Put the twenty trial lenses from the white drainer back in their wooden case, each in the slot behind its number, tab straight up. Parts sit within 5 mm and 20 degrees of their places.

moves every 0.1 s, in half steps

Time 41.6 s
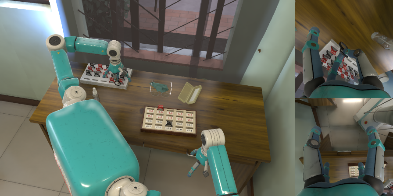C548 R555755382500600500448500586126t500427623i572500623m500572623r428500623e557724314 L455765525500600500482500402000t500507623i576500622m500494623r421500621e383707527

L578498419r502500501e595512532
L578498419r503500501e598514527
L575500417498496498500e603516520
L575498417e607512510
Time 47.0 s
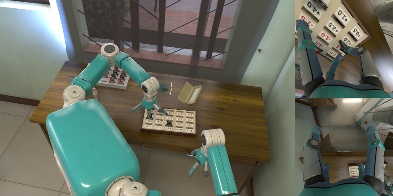C548 R555755382500600500448500586126t500427623i572500623m500572623r428500623e557724314 L499781476500600500487500401016t500514623i592500612m500485623r407500611e447720526

L485458514
L475466526i502500498r497500497
L463478543r497500497
L448486559
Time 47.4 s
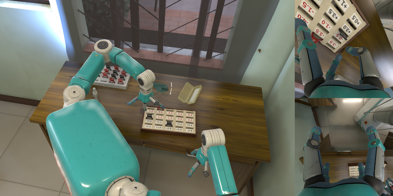C548 R555755382500600500448500586126t500427623i572500623m500572623r428500623e557724314 L493774483500600500487500401017t500515623i595500610m500485623r406500611e439717529

L438488570500502500500
L431488577
L430488580502504500500
L428488580
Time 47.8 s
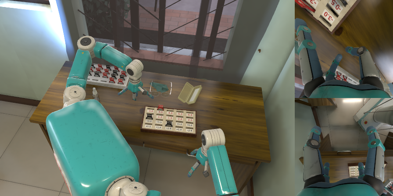C548 R555755382500600500448500586126t500427623i572500623m500572623r428500623e557724314 L480772498500600500485500401017t500515623i594500610m500485623r406500611e417714534

L428488580500502500500e392474494
L428488580500502500500
L428490582500502500500
L430494582500504500500
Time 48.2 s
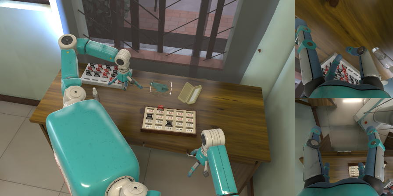C548 R555755382500600500448500586126t500427623i572500623m500572623r428500623e557724314 L463770519501600500483500401017t500515623i594500610m500485623r406500611e394710531

L428494582
L430496580
L433498575500502500500
L440498569
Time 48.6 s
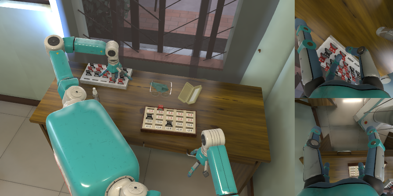C548 R555755382500600500448500586126t500427623i572500623m500572623r428500623e557724314 L448770536501600500482500402017t500515623i594500610m500485623r406500611e378706525

L450500559500502502500
L459502546
L470508531502502500500
L484512518
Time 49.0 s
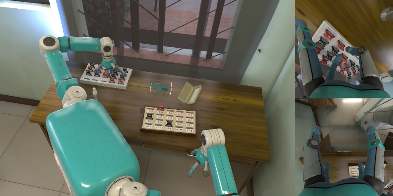C548 R555755382500600500448500586126t500427623i572500623m500572623r428500623e557724314 L441772545501600500480500402017t500515623i594500610m500485623r406500611e373705522

L492510508500500500500
L497504503
L500500500
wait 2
L500498500
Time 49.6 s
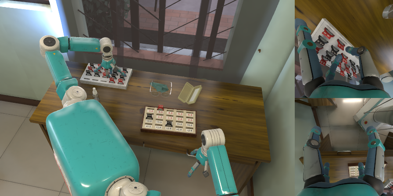C548 R555755382500600500448500586126t500427623i572500623m500572623r428500623e557724314 L440773545500600500480500402017t500515623i594500610m500485623r406500611e373705522

L501504506
L505510511
L505518513
L504526509t500496500m500504500
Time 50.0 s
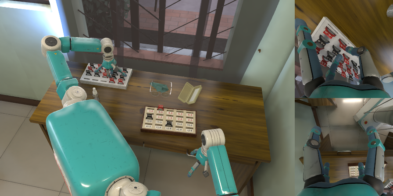C548 R555755382500600500448500586126t500427623i572500623m500572623r428500623e557724314 L441776548500600500480500402017t500515623i594500610m500485623r406500611e375706523

L501530506t500495500m500505500
L500532502
L498524500t500495500m500505500
L498516498t500495500m500505500
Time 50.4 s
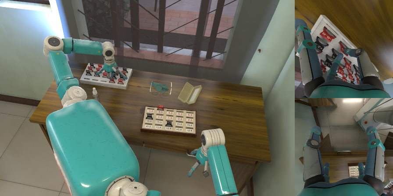C548 R555755382500600500448500586126t500427623i572500623m500572623r428500623e557724314 L441782548500600500480500402008t500510623i594500610m500489623r406500611e376707524

Lt500495500m500505500
L500500498t500495500m500506500
Lt500498499m500504498r498500498
Lt500495496i499500500m500509494r500500499
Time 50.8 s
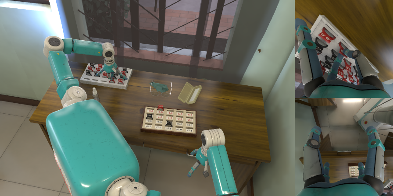C548 R555755382500600500448500586126t500427623i572500623m500572623r428500623e557724314 L441784548500600500480500402001t500506624i594500610m500492625r406500611e376708525

L500498500t500494495i496500503m500511492r503500503
L500490500t500492495i494500505m500512493r505500504
L498480500t500492496i495500503m500511494r505500504
L498462498i497500502m500510495
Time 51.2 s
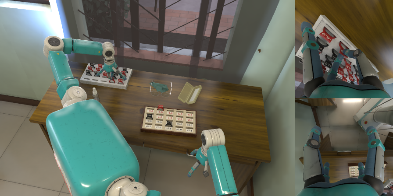C548 R555755382500600500448500586126t500427623i572500623m500572623r428500623e557724314 L441783548500600500480500402000t500506623i588500615m500493623r410500614e376707524

L502448498r503500502
L507436494i495500503m500511494r503500502
L512434489
L524444480
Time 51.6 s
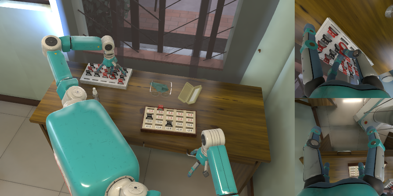C548 R555755382500600500448500586126t500427623i572500623m500572623r428500623e557724314 L443770547500600500480500402000t500505623i583500619m500493623r415500617e375705523

L540458468i496500502r502500501
L558474456
L572486445
L580494437500498500500i497500501r503500502e568510530
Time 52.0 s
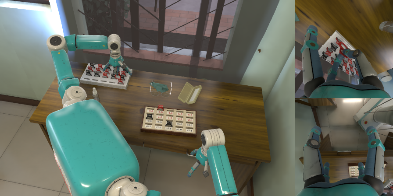C548 R555755382500600500448500586126t500427623i572500623m500572623r428500623e557724314 L455764538500600500480500402000t500505623i579500620m500493623r417500618e383707527

L583498434
L585500433500498500500i497500501
L585502433500498500500r501500500
L585500433500496500500
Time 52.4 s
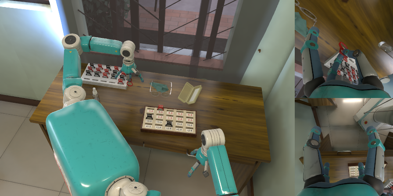C548 R555755382500600500448500586126t500427623i572500623m500572623r428500623e557724314 L473764524500600500482500402000t500505623i576500621m500493623r420500620e401710533

L585500433
L585500433500498498500r502500501e600506498
L585502433500498498500
L585500433r503500502
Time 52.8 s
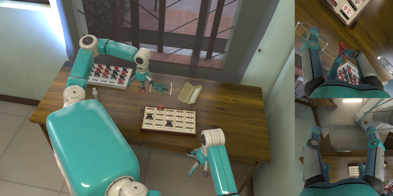C548 R555755382500600500448500586126t500427623i572500623m500572623r428500623e557724314 L492765509500600500484500401000t500505623i576500621m500493623r421500620e424713533

L583500434502498500500
L585500433
L583500434500498498500m500512494r500500499
L582500436500498498500
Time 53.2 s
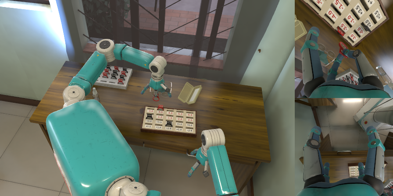C548 R555755382500600500448500586126t500427623i572500623m500572623r428500623e557724314 L511765495500600500486500401000t500505623i576500621m500493623r423500622e446715526

L575502442
L564506448500498500500t500493496r502500501
L550512460
L533524474
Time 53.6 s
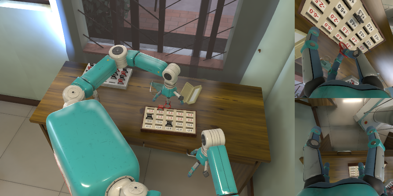C548 R555755382500600500448500586126t500427623i572500623m500572623r428500623e557724314 L526768484499600500487500401000t500506623i576500621m500493624r424500621e461717516

L519532485
L506534492
L501526496500500498500
L498514498
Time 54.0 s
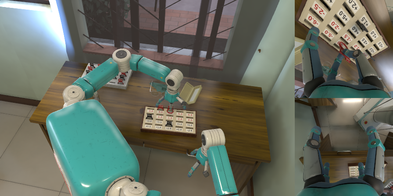C548 R555755382500600500448500586126t500427623i572500623m500572623r428500623e557724314 L528775481500600500487500401000t500506623i576500621m500493624r425500622e464720514

L498504500
hold
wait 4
L498496498
hold
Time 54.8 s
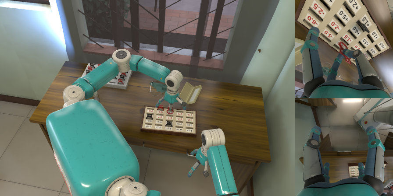C548 R555755382500600500448500586126t500427623i572500623m500572623r428500623e557724314 L528776482500600500487500401000t500506623i576500621m500493624r425500622e463721514

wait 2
L498498498
L497502495
L499506494
L499508496
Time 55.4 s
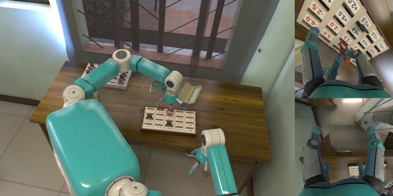C548 R555755382500600500448500586126t500427623i572500623m500572623r428500623e557724314 L528776481500600500487500401000t500506623i576500621m500493624r425500622e464721514

L498508498e500498500
L498508498
L500508498
L498510498
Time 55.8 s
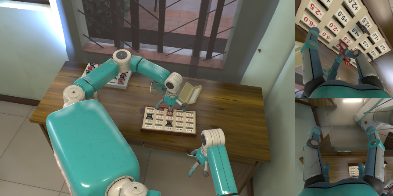C548 R555755382500600500448500586126t500427623i572500623m500572623r428500623e557724314 L528779481500600500487500401000t500506623i576500621m500493624r425500622e464722514

L498508498
L498508498
L500508498
L500508500
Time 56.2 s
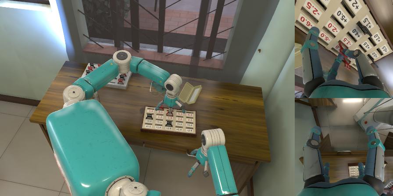C548 R555755382500600500448500586126t500427623i572500623m500572623r428500623e557724314 L528782481500600500487500401000t500506623i576500621m500493624r425500622e464723514

L500508500
L498508498
L498504498
hold
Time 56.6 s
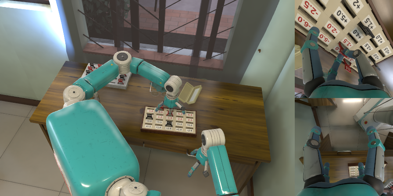C548 R555755382500600500448500586126t500427623i572500623m500572623r428500623e557724314 L528784481500600500487500401000t500506623i576500621m500493624r425500622e464724514

hold
Lt500495498m500508496
Lt500499499m500502499
Lt500501500m500499500
Lt500502500m500497500
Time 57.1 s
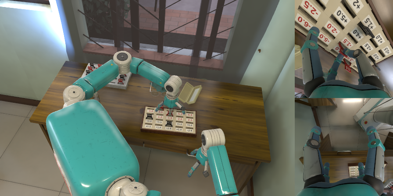C548 R555755382500600500448500586126t500427623i572500623m500572623r428500623e557724314 L528784481500600500487500401002t500507624i576500621m500492624r425500622e464724514

Lt500503500m500496500
Lt500505500i503500499m500495500r497500499
Lt500505500i510500495m500496500r489500494
Li512500493r488500493
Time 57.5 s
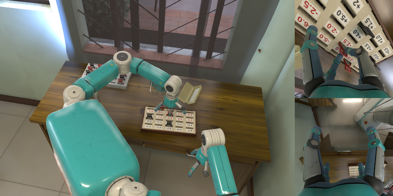C548 R555755382500600500448500586126t500427623i572500623m500572623r428500623e557724314 L528784481500600500487500401012t500512623i582500619m500487624r419500619e464724514

Li511500493r489500493
Li511500492r489500492
Lt500502500m500498500r491500493
L500488498i506500495r493500495
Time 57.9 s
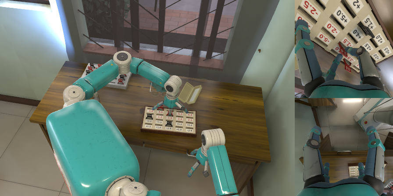C548 R555755382500600500448500586126t500427623i572500623m500572623r428500623e557724314 L528784481500600500487500401015t500514623i593500611m500486624r407500611e464724514

L498476500
L495462503i502500498
L486456509
L472462521
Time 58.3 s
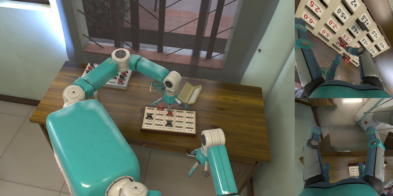C548 R555755382500600500448500586126t500427623i572500623m500572623r428500623e557724314 L526776482500600500487500401017t500515623i596500609m500485624r404500609e462721515

L457474535
L439484549
L425488560500502500500
L417490566
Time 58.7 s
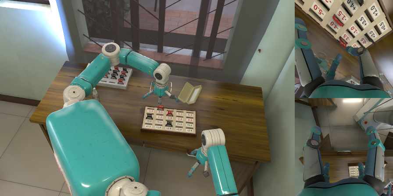C548 R555755382500600500448500586126t500427623i572500623m500572623r428500623e557725314 L513773494501600500486500401017t500515623i596500608m500485624r404500609e450718524

L413488569500502502500
L413488569500504502500
L414486571
L414488571500502500500
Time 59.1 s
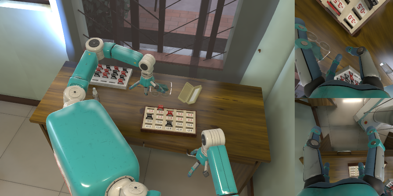C548 R555755382500600500448500586126t500427623i572500623m500572623r428500623e557725314 L494771509501600500484500401017t500515623i596500608m500485624r404500609e428716533

L413490569500504500500e398480511
L413494569
L413496569500502502500
L414496571500502502500
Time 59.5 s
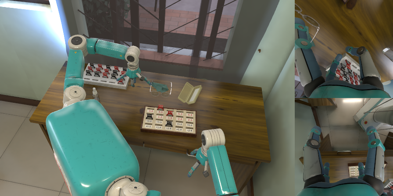C548 R555755382500600500448500586126t500427623i572500623m500572623r428500623e557724314 L477770523500600501482501402017t500515623i596500608m500485624r404500609e406713534

L417496568500502500500
L422498563500502500500
L432498554500502500500
L445500545
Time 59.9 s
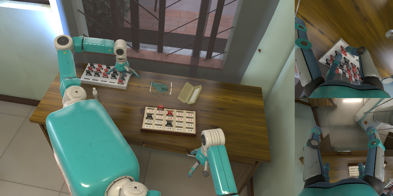C548 R555755382500600500448500586126t500427623i572500623m500572623r428500623e557724314 L459770538501600500481500402017t500515623i596500608m500485624r404500609e388710530

L457504535
L472510521
L486512511
L495508505
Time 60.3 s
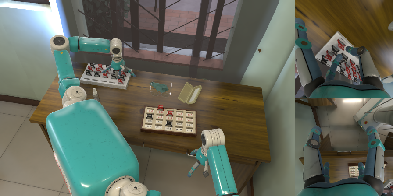C548 R555755382500600500448500586126t500427623i572500623m500572623r428500623e557724314 L454773543500600500481500402017t500515623i596500608m500485624r404500609e383709528

L498502500
L500498498500502500500
hold
L500498498500500500500
hold
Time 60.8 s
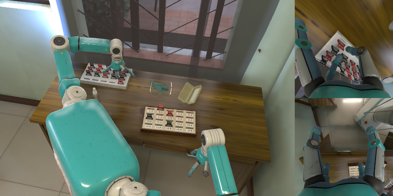C548 R555755382500600500448500586126t500427623i572500623m500572623r428500623e557724314 L454773542500600500480500402017t500515623i596500608m500485624r404500609e384709528

hold
L501502506
L503508512
L503518514
L505524511t500495500m500505500
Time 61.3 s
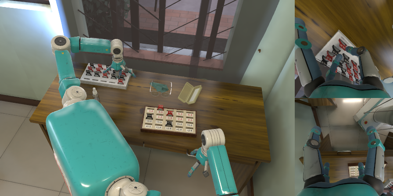C548 R555755382500600500448500586126t500427623i572500623m500572623r428500623e557724314 L455776544500600500480500402017t500515623i596500608m500485624r404500609e385710529

L501530506t500494500m500506500
L498532502t500494499m500506499
L498524500t500494499m500507499
L500514498t500495500m500506500
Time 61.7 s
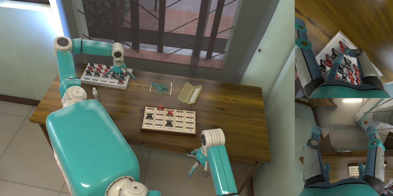C548 R555755382500600500448500586126t500427623i572500623m500572623r428500623e557724314 L455782545500600500480500402003t500508623i596500608m500491623r404500609e386712530

L500506498t500496500m500505500
Lt500498498m500504497
Lt500495496i498500502m500510493r502500502
Lt500494495i496500504m500511492r505500504
